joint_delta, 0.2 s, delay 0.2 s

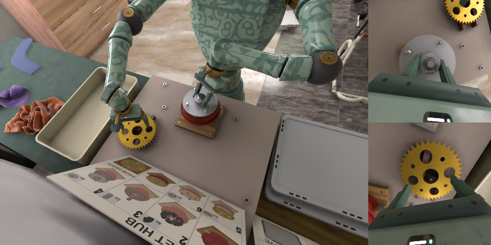R joints 90 16 -109 40 -103 88 -32, 621 -216 81, 0 0 -100, 50 -86 0, 99. L joints 84 24 -94 119 -157 92 44, 430 8 138, 43 -23 -88, -47 -88 0, 47. Torso joints 388. Base. Camera 842 194 755, -41 -28 -87, -43 90 -9

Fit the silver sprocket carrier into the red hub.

R502501500502500501501501 L504497499497512508494514 T499 B500500500
